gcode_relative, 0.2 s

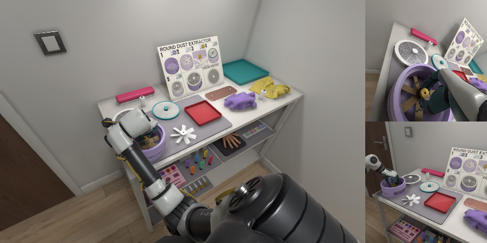R 499 -314 864, 0 1 -100, 67 -74 -1, 24, tips 15 28 124, 23 67 125, 6 67 125, -10 40 63, -22 39 57. Base. Head -47 42. Camera 75 -64 1425, 47 -54 -69, -73 -68 4

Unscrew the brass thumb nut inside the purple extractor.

G91 G1 X0.5 Y-0.2 Z0.0 A-0.2 B-0.1 C-4.1 S18.5
M100 (index) 0.1 2.3 0.2
M100 (middle) 0.0 1.7 0.2
